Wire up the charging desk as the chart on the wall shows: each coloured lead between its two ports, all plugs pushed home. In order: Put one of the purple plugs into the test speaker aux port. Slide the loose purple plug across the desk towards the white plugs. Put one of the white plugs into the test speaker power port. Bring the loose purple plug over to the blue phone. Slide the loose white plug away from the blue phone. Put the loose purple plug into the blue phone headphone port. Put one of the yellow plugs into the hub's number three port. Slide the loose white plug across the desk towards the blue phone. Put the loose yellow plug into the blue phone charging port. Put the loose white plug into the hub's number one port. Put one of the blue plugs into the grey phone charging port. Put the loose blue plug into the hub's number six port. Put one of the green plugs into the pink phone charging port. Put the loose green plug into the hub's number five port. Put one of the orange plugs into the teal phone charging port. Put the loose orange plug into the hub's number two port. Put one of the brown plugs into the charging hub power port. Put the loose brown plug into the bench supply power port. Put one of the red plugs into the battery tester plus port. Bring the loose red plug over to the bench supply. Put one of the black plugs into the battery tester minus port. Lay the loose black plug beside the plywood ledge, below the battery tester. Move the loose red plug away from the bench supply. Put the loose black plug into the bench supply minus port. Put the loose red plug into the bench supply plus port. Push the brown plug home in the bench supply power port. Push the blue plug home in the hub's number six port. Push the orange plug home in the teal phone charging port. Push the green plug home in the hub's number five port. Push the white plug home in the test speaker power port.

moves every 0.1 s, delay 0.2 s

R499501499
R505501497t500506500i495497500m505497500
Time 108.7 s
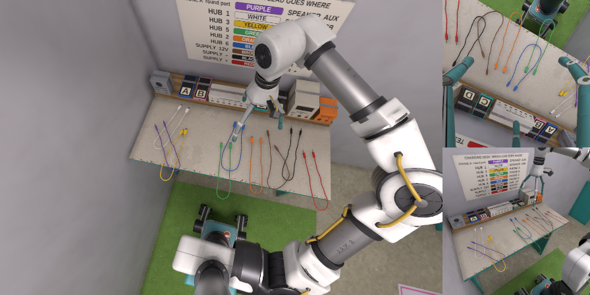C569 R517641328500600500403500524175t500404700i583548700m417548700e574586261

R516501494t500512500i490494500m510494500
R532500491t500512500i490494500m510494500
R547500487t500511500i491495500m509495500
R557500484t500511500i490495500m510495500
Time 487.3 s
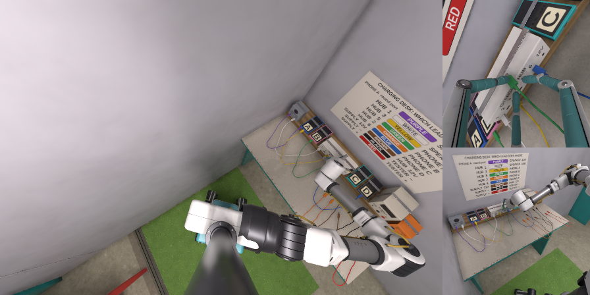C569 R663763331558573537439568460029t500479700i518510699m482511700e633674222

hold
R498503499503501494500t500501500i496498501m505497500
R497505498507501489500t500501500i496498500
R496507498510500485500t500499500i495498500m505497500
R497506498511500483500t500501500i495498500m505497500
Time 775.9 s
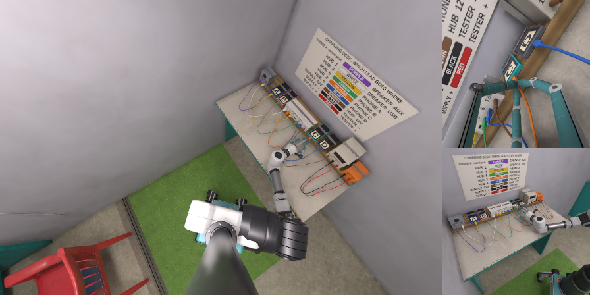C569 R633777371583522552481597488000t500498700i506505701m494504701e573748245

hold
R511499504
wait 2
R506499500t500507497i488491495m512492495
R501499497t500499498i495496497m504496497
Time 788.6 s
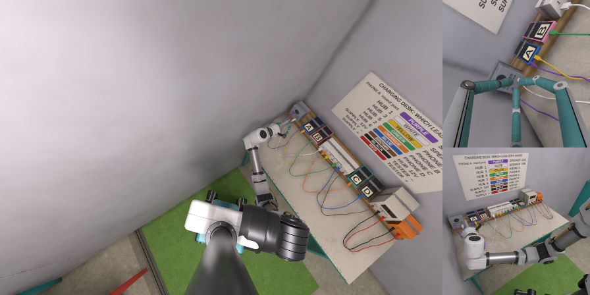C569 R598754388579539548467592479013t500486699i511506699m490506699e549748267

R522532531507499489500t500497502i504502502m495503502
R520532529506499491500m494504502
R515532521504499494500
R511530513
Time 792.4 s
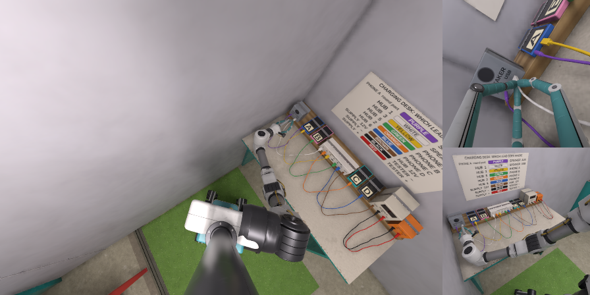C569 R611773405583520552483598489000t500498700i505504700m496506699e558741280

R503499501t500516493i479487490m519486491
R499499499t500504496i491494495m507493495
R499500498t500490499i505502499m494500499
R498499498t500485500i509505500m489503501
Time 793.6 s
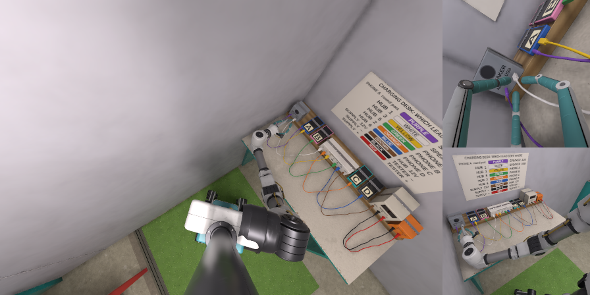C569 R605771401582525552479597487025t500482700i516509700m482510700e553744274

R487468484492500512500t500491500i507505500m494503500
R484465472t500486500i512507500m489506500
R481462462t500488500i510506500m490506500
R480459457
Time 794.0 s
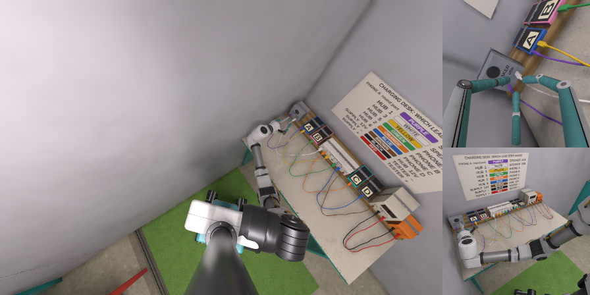C569 R600763397576543548463590477035t500476700i521512700m479512700e548746272

R480459456
R481461458
R484467464
R487475473
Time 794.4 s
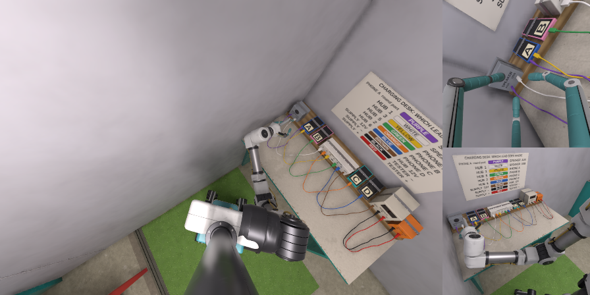C569 R594750383575545548462590476054t500466700i529517700m471517700e545749263

R492485484
hold
R498498497
hold
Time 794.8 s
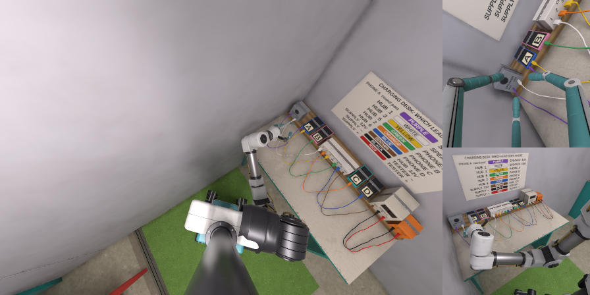C569 R591742375576544548463590476054t500466700i529517700m471517700e543750260

hold
hold
hold
hold
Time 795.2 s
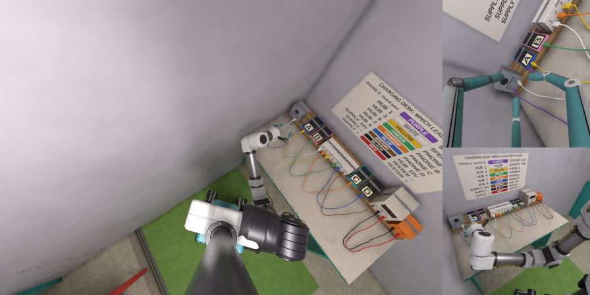C569 R591741375576544548463590476054t500466700i529517700m471517700e543750260

hold
hold
hold
hold
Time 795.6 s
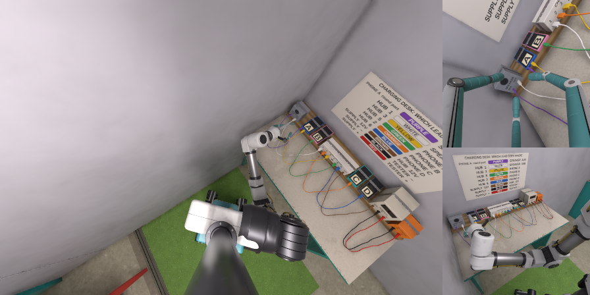C569 R591741375576544548463590476054t500466700i529517700m471517700e543750260

done
